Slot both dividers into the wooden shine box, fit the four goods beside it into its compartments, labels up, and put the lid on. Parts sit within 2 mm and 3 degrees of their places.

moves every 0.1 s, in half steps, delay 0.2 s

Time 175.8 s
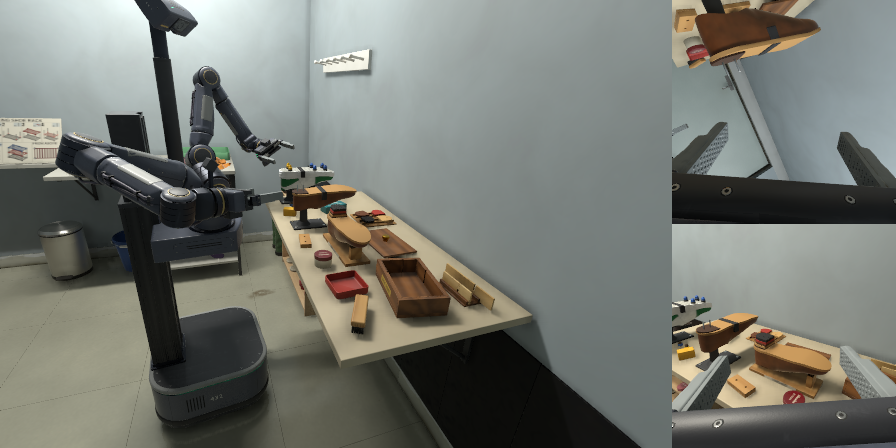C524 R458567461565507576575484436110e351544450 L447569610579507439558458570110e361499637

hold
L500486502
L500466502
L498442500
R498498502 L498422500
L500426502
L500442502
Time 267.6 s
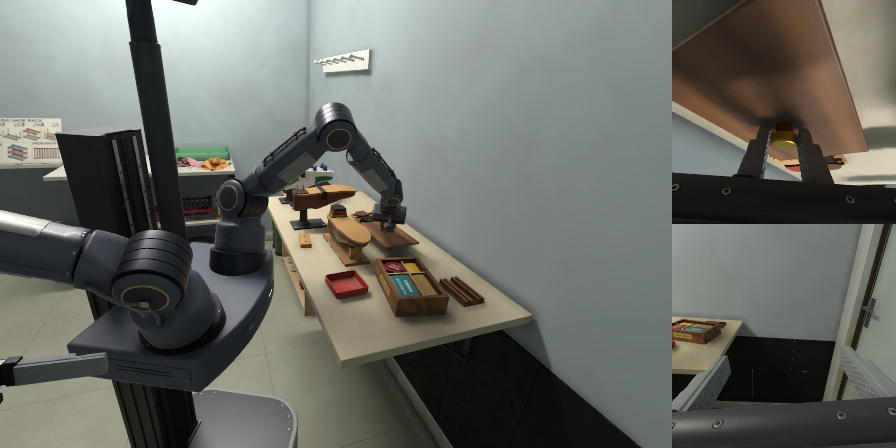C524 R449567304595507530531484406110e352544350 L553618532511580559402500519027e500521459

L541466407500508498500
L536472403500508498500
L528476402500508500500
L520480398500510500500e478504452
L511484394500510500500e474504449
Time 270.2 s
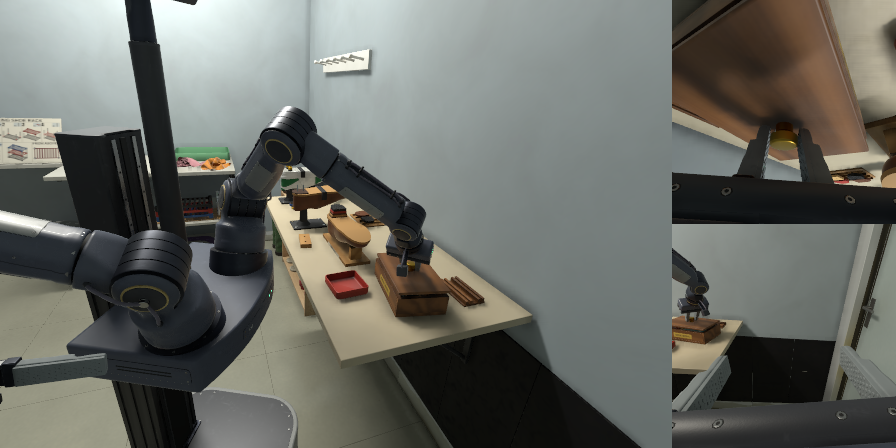C524 R448567304595507530531484406110e352544350 L558614454525580555409500542027e478524422

L495504505
L500504502
L504500499
hold
L500500502
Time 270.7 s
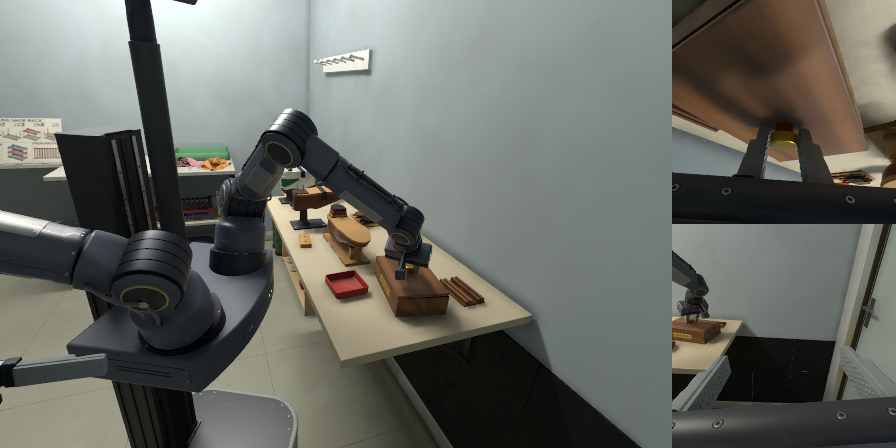C524 R448567304595507530531484406110e352544350 L557616455525580555409500542027e479525422

hold
L499504504498500498515
hold
hold
hold
hold
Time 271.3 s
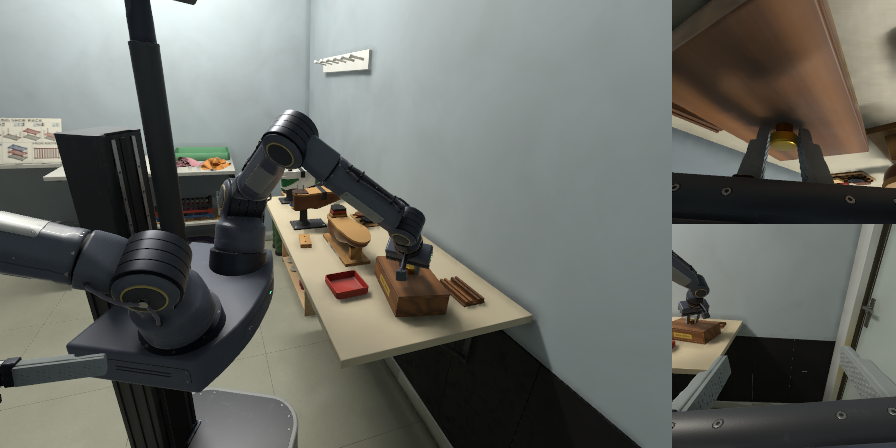C524 R448567304595507530531484406110e352544350 L558617454525580555409500542027e479525422

L498500502
hold
L500496502
L500494502
L500494502
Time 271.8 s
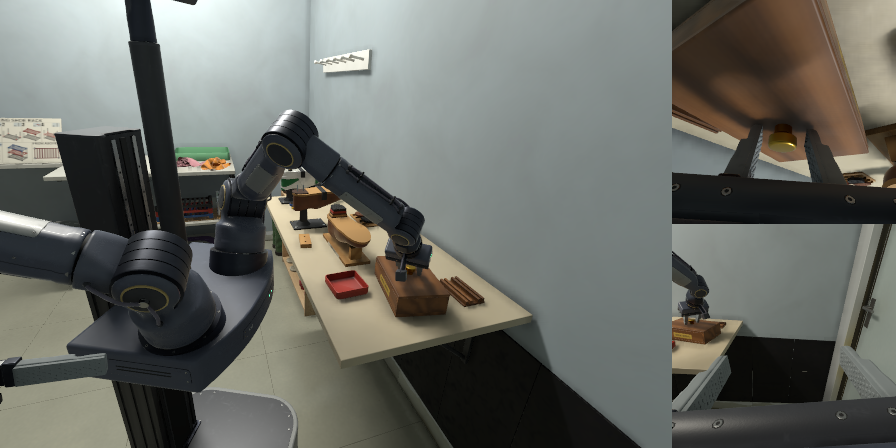C524 R448567304595507530531484406110e352544350 L558617454525580555409500542042e479525422

hold
hold
hold
L500480502
L495458503
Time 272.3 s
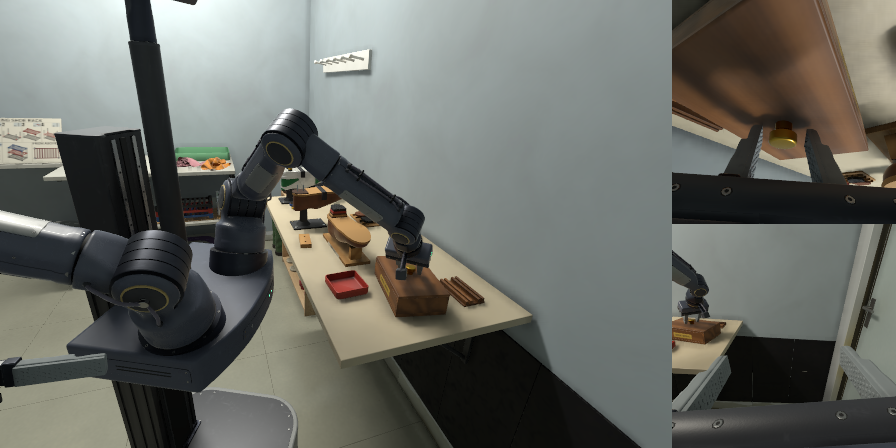C524 R448567304595507530531484406110e352544350 L558616454525580554409500542042e478525422

L481440510
L463432519
L446432529e440448520
L435438535
L431442536
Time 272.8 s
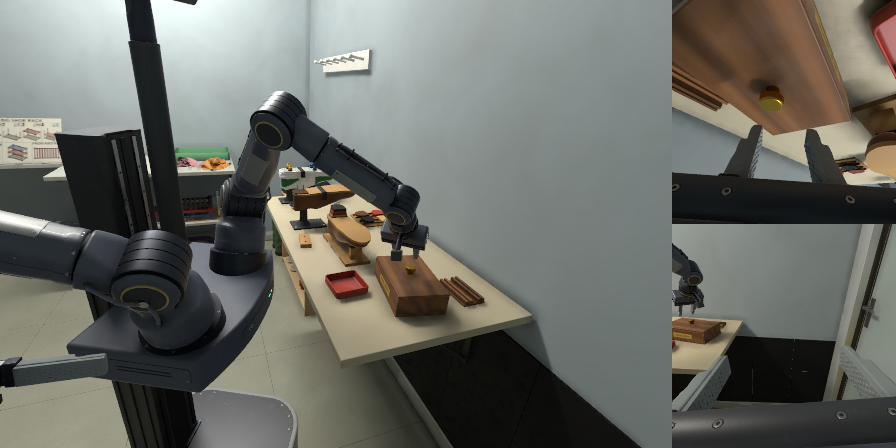C524 R449567304595507530531484406110e352544350 L553603457526580554409501542042e472517426

L433446534
L446456529502498500500
L463470520
L481484512
hold
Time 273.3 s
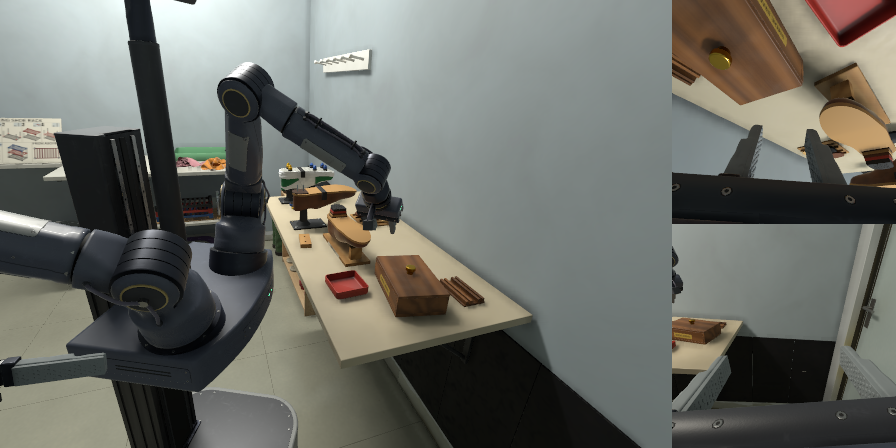C524 R448567304595507530531484406110e352544350 L538591464526580554409501542042e455505434

hold
hold
hold
hold
hold
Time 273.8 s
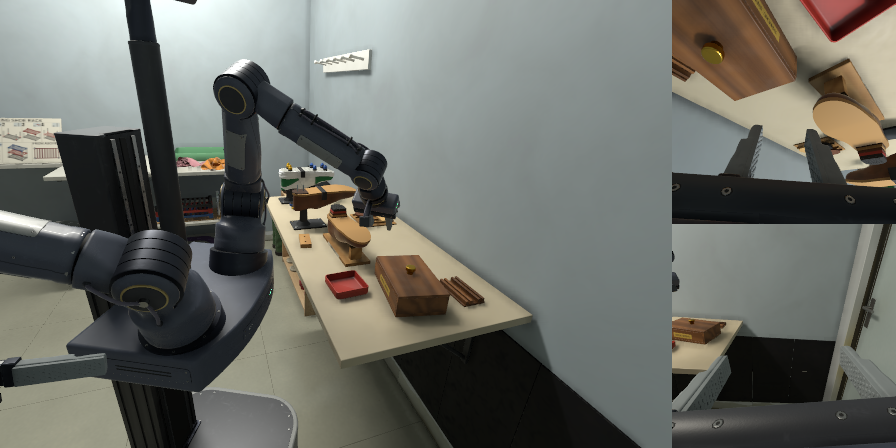C524 R448567304595507530531484406110e352544350 L535589466525580555409500541042e453503435

hold
hold
hold
hold
hold
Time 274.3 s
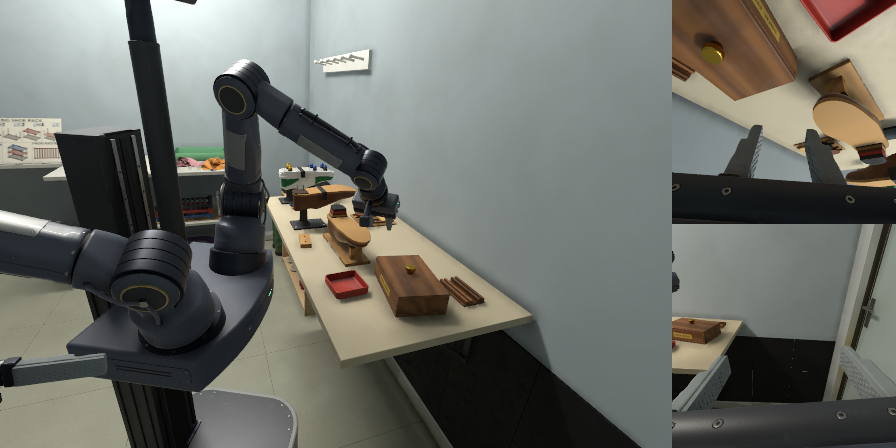C524 R448567304595507530531484406110e352544350 L535589466525580555409500541042e453503435

done
